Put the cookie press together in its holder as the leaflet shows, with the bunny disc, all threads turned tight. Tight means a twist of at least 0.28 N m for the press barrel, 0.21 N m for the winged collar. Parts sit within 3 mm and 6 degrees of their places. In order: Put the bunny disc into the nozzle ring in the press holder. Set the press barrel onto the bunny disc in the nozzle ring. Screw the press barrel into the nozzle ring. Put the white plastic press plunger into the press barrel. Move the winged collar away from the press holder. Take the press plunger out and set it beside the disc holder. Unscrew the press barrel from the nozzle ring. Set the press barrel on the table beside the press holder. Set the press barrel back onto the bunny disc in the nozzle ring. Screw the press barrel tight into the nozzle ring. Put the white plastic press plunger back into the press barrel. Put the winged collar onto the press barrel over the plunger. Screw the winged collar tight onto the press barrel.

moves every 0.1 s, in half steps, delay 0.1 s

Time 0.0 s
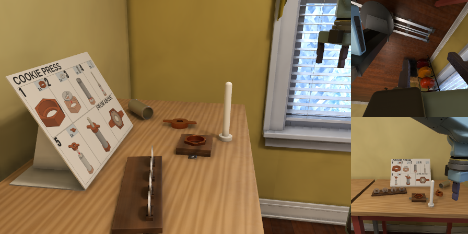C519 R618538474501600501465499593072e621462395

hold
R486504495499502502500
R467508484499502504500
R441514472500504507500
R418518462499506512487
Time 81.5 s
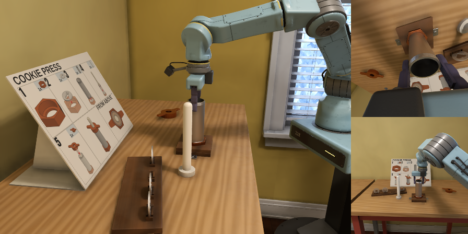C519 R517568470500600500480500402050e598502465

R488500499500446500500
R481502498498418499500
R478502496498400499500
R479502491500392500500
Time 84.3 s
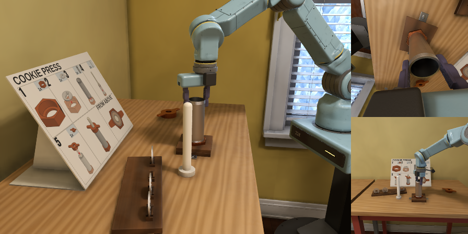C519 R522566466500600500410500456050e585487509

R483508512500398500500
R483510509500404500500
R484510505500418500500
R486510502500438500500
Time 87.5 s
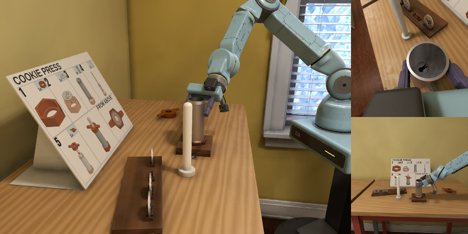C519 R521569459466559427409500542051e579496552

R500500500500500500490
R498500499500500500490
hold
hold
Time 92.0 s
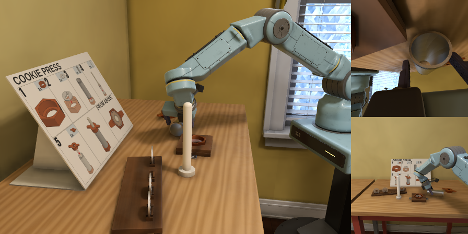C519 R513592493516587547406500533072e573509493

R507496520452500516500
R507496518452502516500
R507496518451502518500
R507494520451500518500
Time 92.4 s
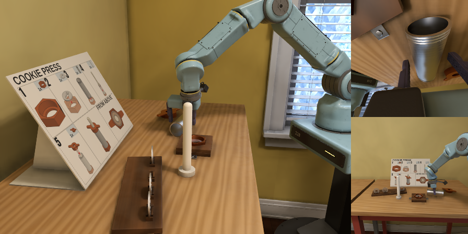C519 R515591498504599510406500533072e578494516

R507492520449500517500
R505494519449500517500
R505492519451500515500e514492609
R507492518453500515500
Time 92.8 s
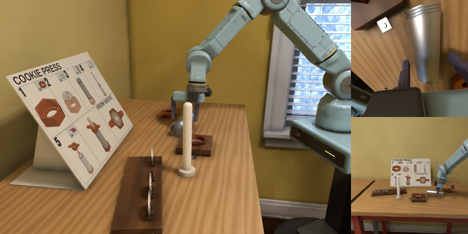C519 R517590502491596474406500533072e582489539

R505492516456502514500
R505494516463502512500
R504494511473500509500
hold
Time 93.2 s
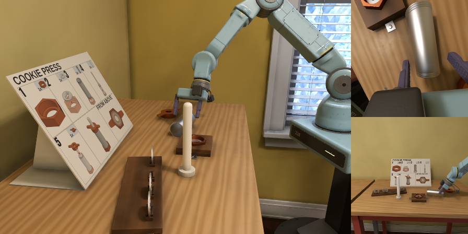C519 R518588505482585450406500534072e584492557

R499500502
hold
hold
hold
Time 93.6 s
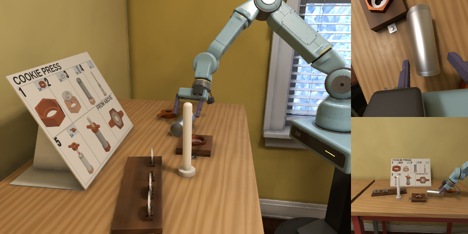C519 R518587505480581445406500533072e584494562

hold
R495516496500500500492
R490532493500500500485
R486532492
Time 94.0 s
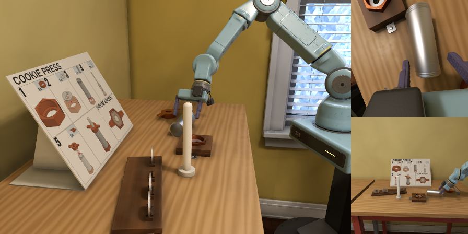C519 R517590505480581445406500533069e583495562

R486520495
R491510498
hold
hold
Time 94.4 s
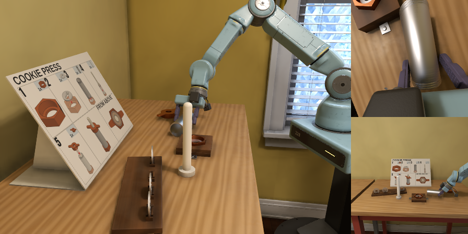C519 R515594504481581445406500533057e579499562

R500500500500500500460
R500500500500500500460
R500500500500500500460
R500500500500502500460
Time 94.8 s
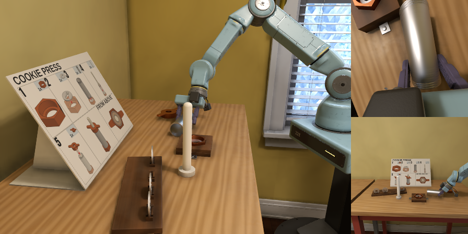C519 R515594504481581445406500533050e579499562

R500500500500502500490
R500500500500500500490
R500500500500500500490
hold
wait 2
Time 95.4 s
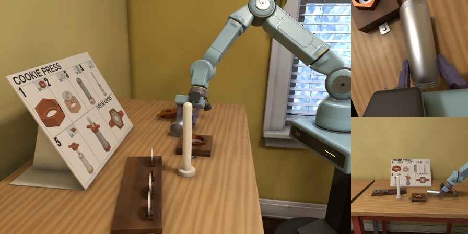C519 R515594504480581445406500534049e579499561

hold
R501476498500498503500
R501454496505492506500
R501442483522478524500
R499444472537464541500
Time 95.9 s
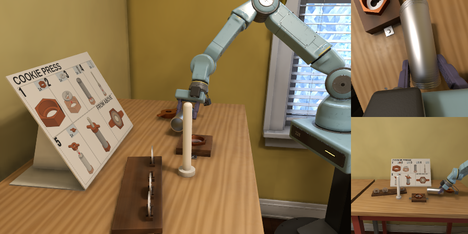C519 R515587504479582447405494530049e582496560

R500448464548456546500
R498452463550454546500
R499456462551454542500
R500460464550456536500e540462402
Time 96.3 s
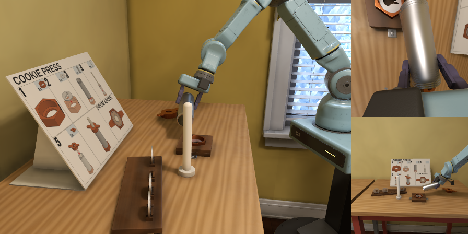C519 R514577495464588469410459489049e590482542

R497464465550460531500e534474413
R497470465551462526500e530482422
R498474463549464525500e526488427
R498476463551464522500e526492424
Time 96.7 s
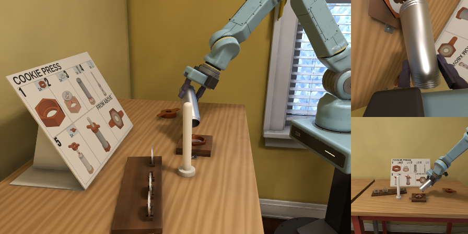C519 R514570488451586489429453447049e597476523

R499480462553464520500e524498423
R500482454555464517500
R501486450562462515500
R501490453560466513500
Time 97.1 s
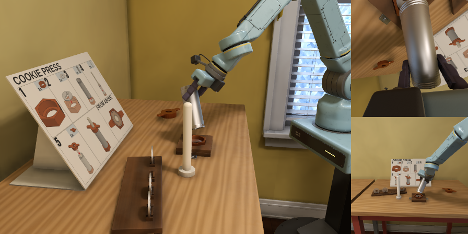C519 R514565478440579508454474415049e602475507

R500494460547474511500
R501496476528484506500
R500500490513494503500
hold
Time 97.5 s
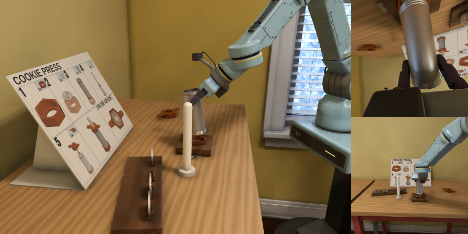C519 R514564471432571521471500404049e604478494

hold
hold
R500506497
R498512496
R498516496
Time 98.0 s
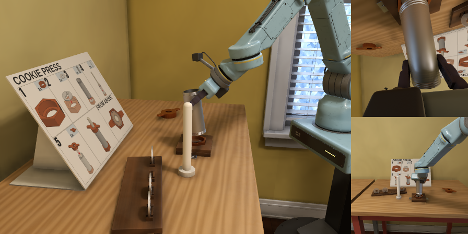C519 R514565471432571521471500404049e603479493

R498518496
R497514498
R497510500
R496506502
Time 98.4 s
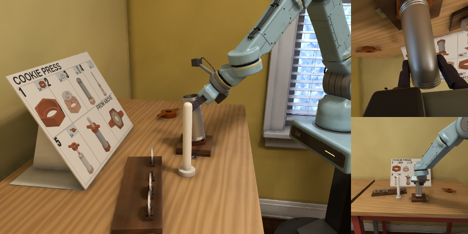C519 R513569470432571521471500404049e602481492

R493504502500500503500
R497502500502500507500
R508500499503500512500
R512500497505500516500
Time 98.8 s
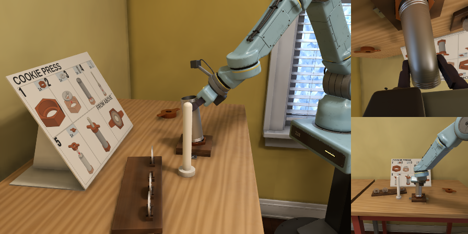C519 R513570470431569521471500404049e602481491

R514500495507500518500
R512502497505500514500
R510502497501500508500
hold
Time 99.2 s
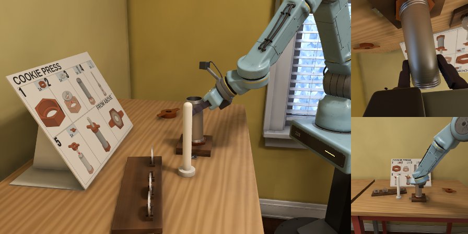C519 R515570469423560523471500404049e605482486

R501500498502500501500
hold
hold
R500500500500500500514
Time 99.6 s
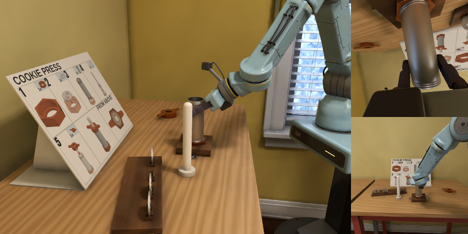C519 R516570469422558524471500404049e606482485

hold
hold
hold
R502500501498498499500
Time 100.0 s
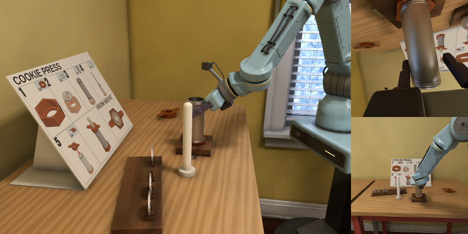C519 R516570469422558524471500404064e605482485

R504498505497496490500
R504498511496494482500
R504498508493492472500
R502498501491490466500e475486566
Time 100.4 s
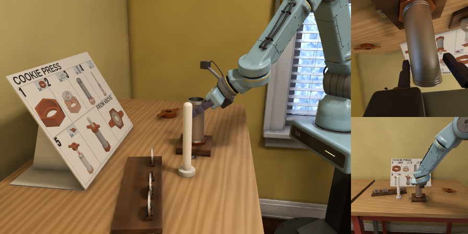C519 R516570470426564521473500404064e605480488

R500496500491488463500e462492579
R499496502492488461500e456500580
R500494497492488461500e452508579
R500496497492488458500
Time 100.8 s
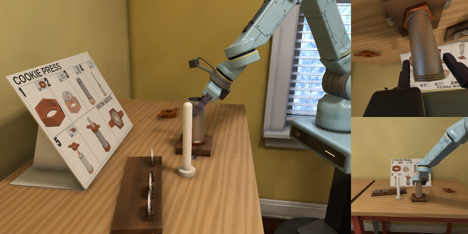C519 R517569471447584510483501401064e596479507

R497498500494486455500
R498498499496486452500
R498500499496486449500
R498500499496486452500
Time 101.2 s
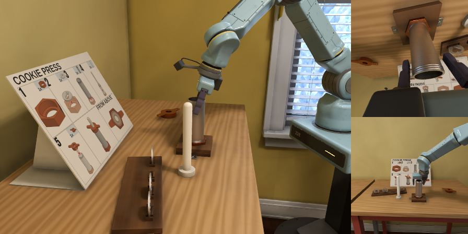C519 R516567471472596503492501400064e588483515

R497500500498488463500
R498500499498492476500
hold
hold
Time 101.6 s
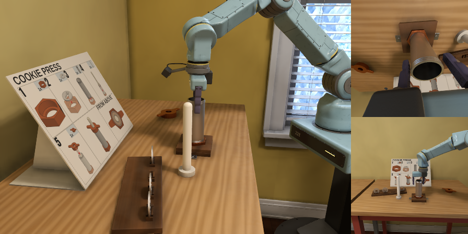C519 R516567471499600499501499400064e579492517

hold
hold
R500498497501500498492
R500498493503502500460
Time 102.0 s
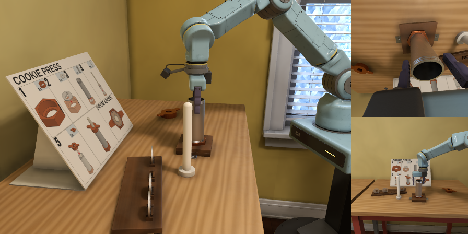C519 R516567471500600499501499400064e579492517

R499500494502502501460
R498500499500500500460
R500500500500500500490
R500500500500504500490
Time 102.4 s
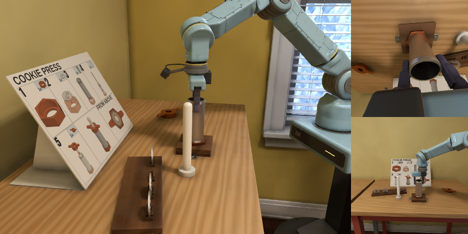C519 R516567470501600500500500400050e578493516

R506500499500524500490
R510500497500550500500
R516500495502576501500
R518500493502592501500
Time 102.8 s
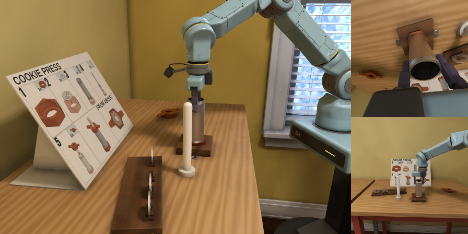C519 R518567469501600500474500403050e580492515

R516500489500598503500
R514500485502602501500
R512500481502602501500
R507500480502604501500
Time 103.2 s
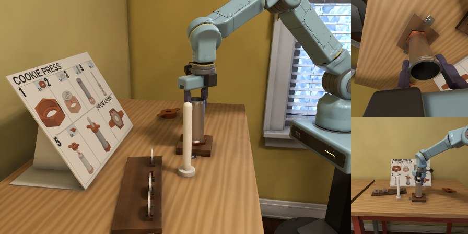C519 R521567467501600500416500446050e584488510

R504500478502606501500
R499500479502606501500
R496500479502608501500
R490500480502608501500
